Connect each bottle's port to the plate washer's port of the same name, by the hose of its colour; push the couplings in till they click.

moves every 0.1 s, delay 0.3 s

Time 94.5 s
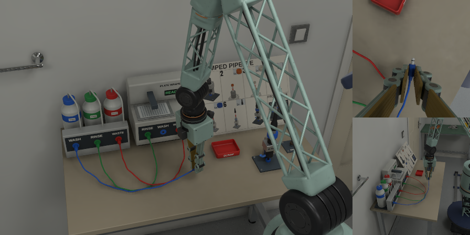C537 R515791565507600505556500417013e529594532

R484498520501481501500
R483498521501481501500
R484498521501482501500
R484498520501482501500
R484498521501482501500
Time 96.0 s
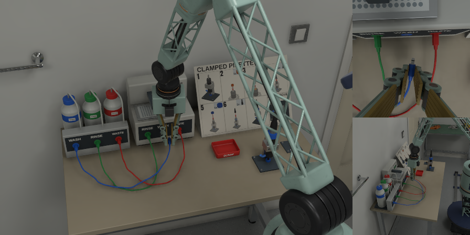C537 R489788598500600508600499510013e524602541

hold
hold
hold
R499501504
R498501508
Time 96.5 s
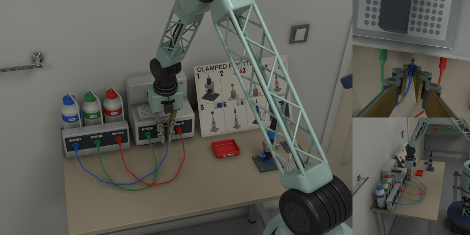C537 R486790606498600508597500524013e523607547

R498501510
R499500509
R499500509
R498500509
R497500510
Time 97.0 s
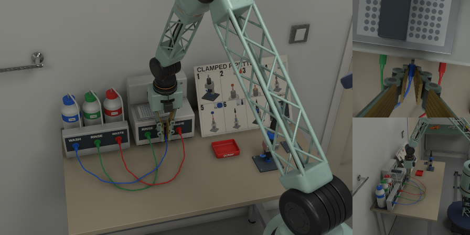C537 R485790609498600508597500524013e523608548

R497500510
R497500510
R498500510
hold
hold
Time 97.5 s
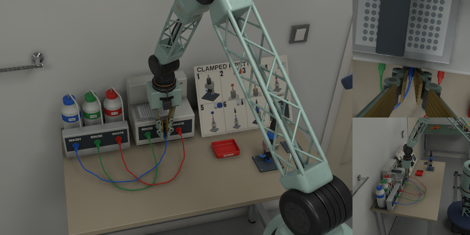C537 R485791612499600507597499524013e523609550

R499500503
R500500501501500501516
R500500500
hold
hold
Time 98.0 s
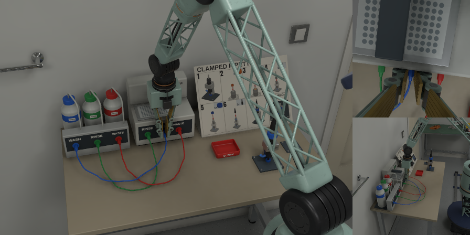C537 R484791612499600507597500524013e523610550

hold
R500500500
R500498500
R501488497
R502477493
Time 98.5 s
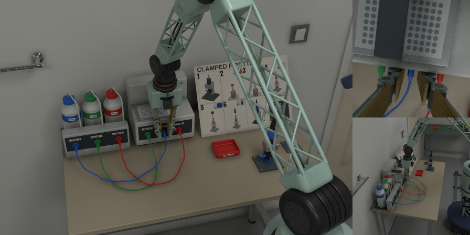C537 R485791613498600508597500524030e523609550

R504466485
R505462478500500500520
R507461470
R508465465499500499540
R509468463
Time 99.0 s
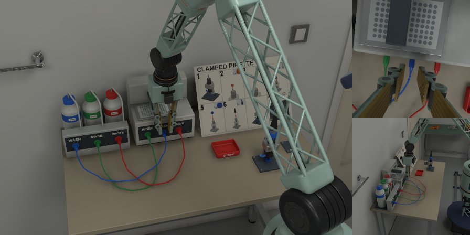C537 R486777607497600509597501524029e528599540

R509470465498500499540
R507476472498500499538
R504483480
R502492489
hold
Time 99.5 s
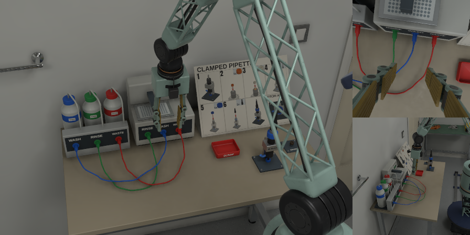C537 R490760589497599510597501524081e537584520

hold
hold
hold
hold
hold
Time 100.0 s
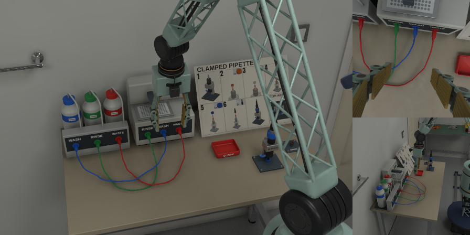C537 R491758586498600508597500524090e538583518

hold
hold
hold
hold
hold
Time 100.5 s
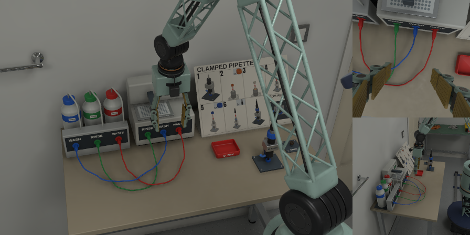C537 R491758586498600508597500524090e538583518

hold
hold
hold
hold
hold
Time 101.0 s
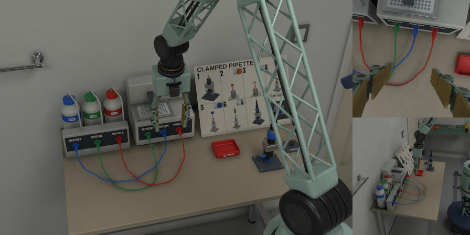C537 R491758586498600508597500524090e538583518

done
